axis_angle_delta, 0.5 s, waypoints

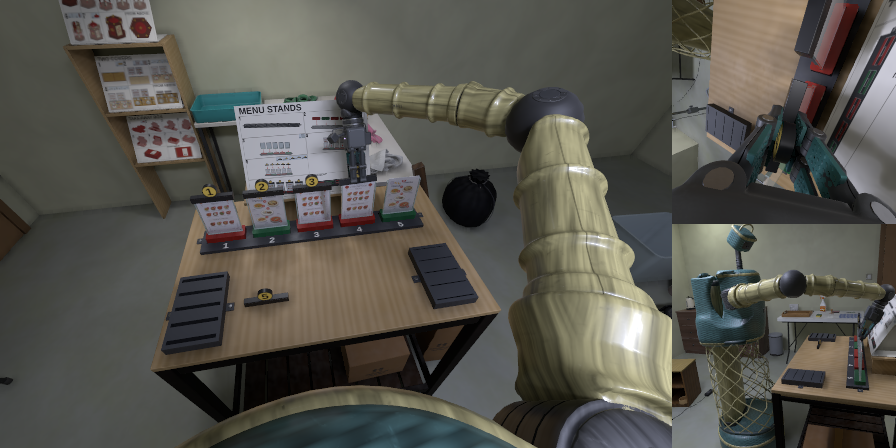R 811 -331 169, -41 3 -91, 90 -16 -41, 15. Base. Head -19 44. Camera 129 -27 677, 68 -23 -69, -32 -95 0

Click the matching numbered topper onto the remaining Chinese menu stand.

position: -0.8 -0.4 -0.2; rotation: -0.12 -0.99 0.00 5.7; gripper: 0.0
base: 0.0 0.0 0.0
